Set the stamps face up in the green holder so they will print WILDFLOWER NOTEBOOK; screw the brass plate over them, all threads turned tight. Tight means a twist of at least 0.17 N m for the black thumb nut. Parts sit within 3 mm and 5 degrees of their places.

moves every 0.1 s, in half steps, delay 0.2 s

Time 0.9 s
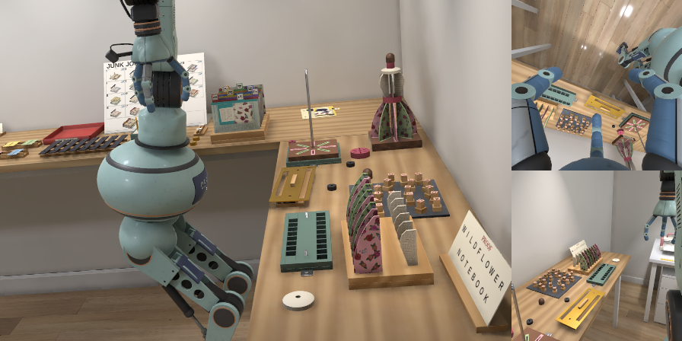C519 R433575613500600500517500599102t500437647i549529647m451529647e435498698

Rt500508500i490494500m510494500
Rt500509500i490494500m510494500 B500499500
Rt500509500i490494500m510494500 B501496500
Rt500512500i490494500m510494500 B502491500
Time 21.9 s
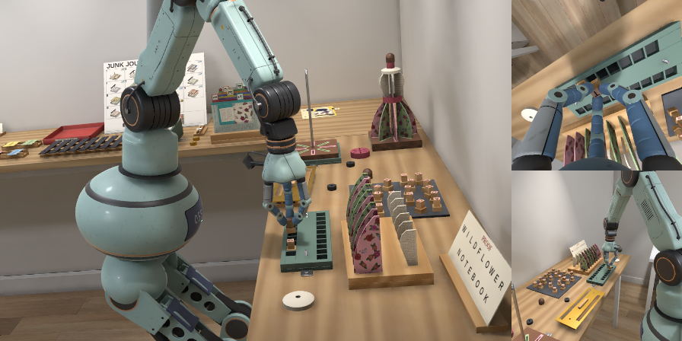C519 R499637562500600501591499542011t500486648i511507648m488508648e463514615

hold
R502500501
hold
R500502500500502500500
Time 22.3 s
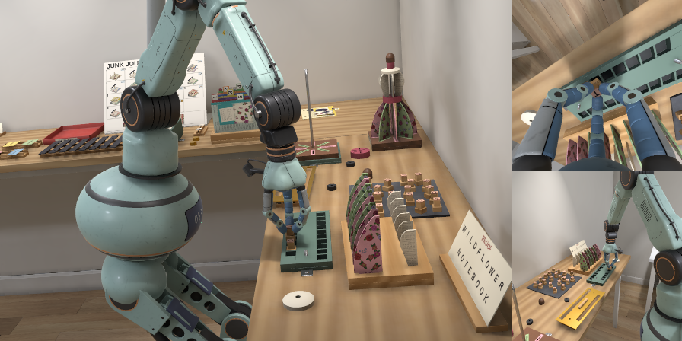C519 R499639561500600500591500542011t500486648i511507648m489508648e465516612

R499506502500506503500
R499512502502508504500
R501514498
R503514497
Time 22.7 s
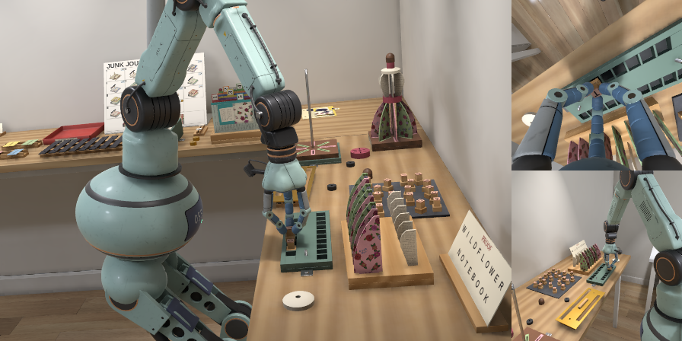C519 R499640561499600501592501539011t500486648i511507648m489508648e465517612

R503512500
R502510501
R499510502
R499510502
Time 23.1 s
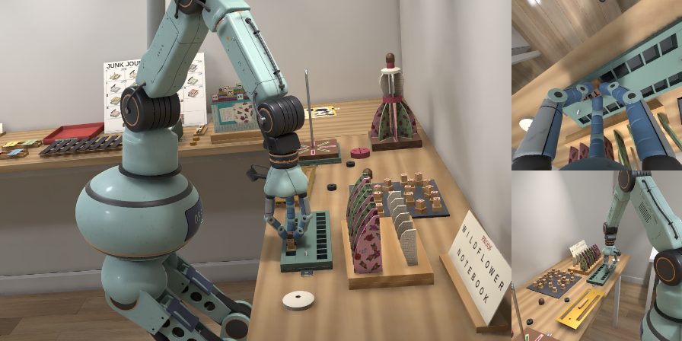C519 R499643561498600501592501538011t500486648i511507648m489508648e466519610

R500506500
hold
hold
Rt500488499i506503500m494503500
Rt500489497i508505500m491505500
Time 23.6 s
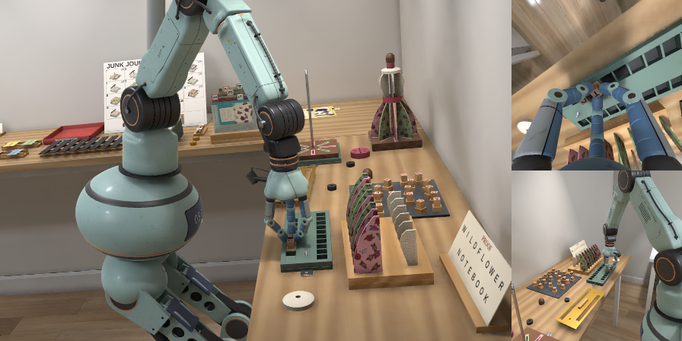C519 R499645561498600501592501538011t500486648i511507648m489508648e467519610

Ri509505500
Rt500496499i503502500
Rt500502501i499499499m500499499
Rt500505502m503498499
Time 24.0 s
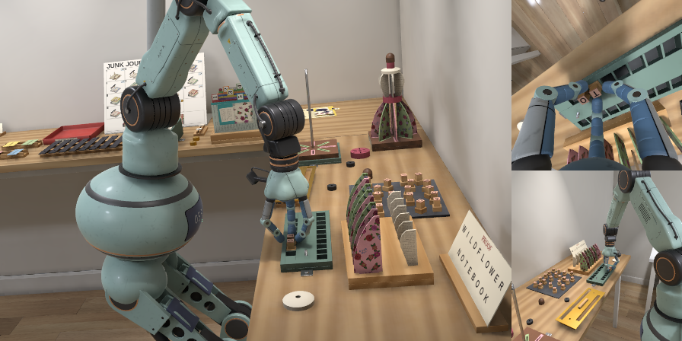C519 R499645561498600501592501538027t500476645i517510648m482511647e467519610

Ri499499499m503497499
Rt500504501
Rt500502500
hold
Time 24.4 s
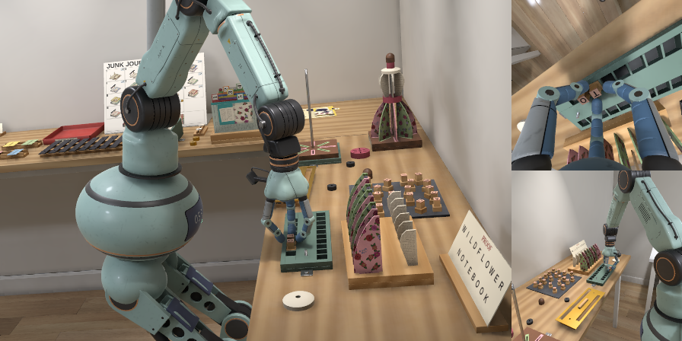C519 R499645561498600501592501538024t500479647i516510647m483511647e467519610

hold
R500486500
R500472503500498500500
R506466515501488498500
R515468535501472498500
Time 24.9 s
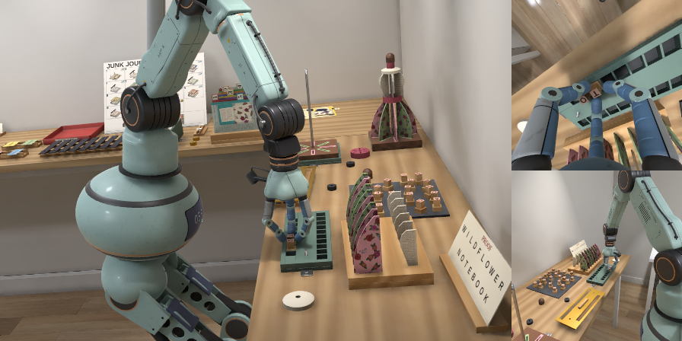C519 R499644561498600501592501538022t500481647i517510647m483510646e467519610

R533478565500448500500
R547492589500426500500
R558500600501414498500
R562500599501412498500
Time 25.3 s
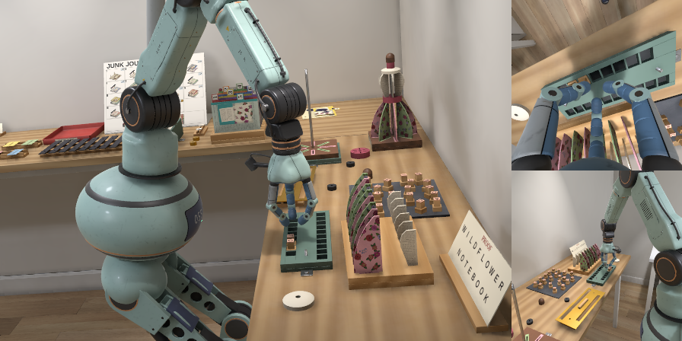C519 R502638569499600501582501557022t500481647i517510647m483509646e465514617

R568500594501410498500
R573500587501410498500
R580500585503410497500
R587500580503410497500
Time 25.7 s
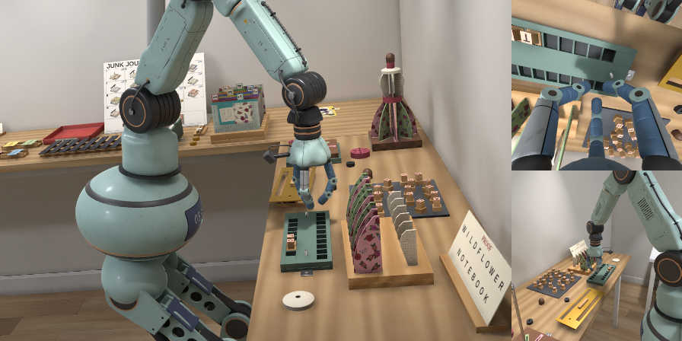C519 R516637590499600500530500595022t500481647i517510647m483509646e469513627

R588502573501412498500
R588504566501416498500
R571510549501436498500
R549516532501458498500
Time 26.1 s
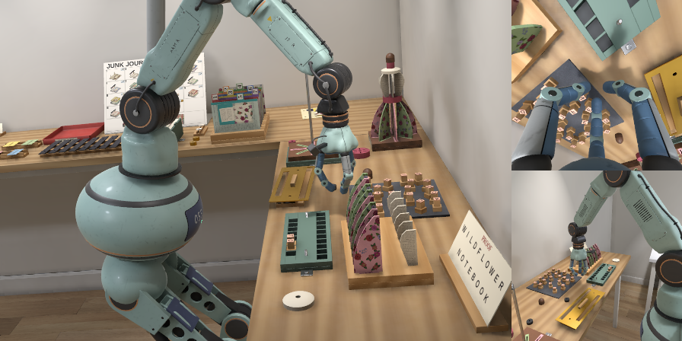C519 R534637607499600500463500593022t500481647i517510647m483509646e477516633

R524512514501480498500
hold
R500500500500500497500
hold
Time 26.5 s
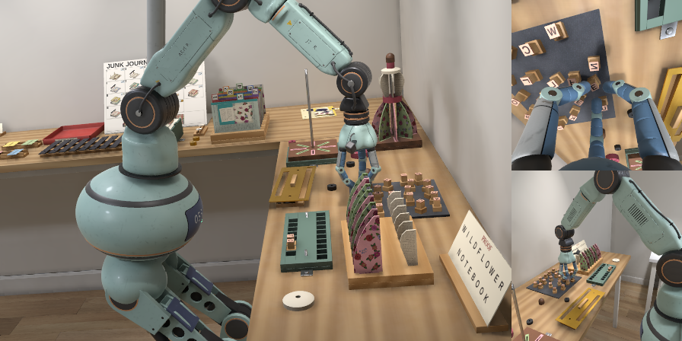C519 R546640615499600500433499575022t500481647i517510647m483509646e484521635

R500500500500500500500
hold
hold
R501512498
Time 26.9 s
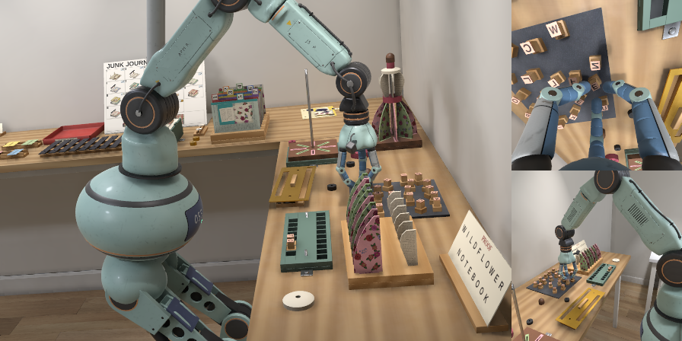C519 R546640615500600500433500574022t500481647i517510647m483509646e483521636

R501526498
R500528500
R500520500
R500510500
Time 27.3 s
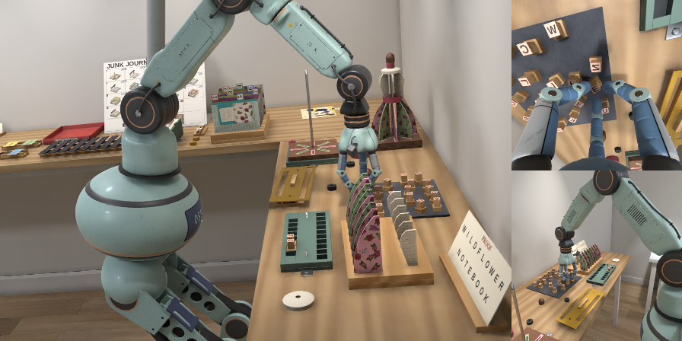C519 R546643615500600500433500574022t500481647i517510647m483509646e485523635

hold
hold
hold
Rt500506500i494496500m505497500
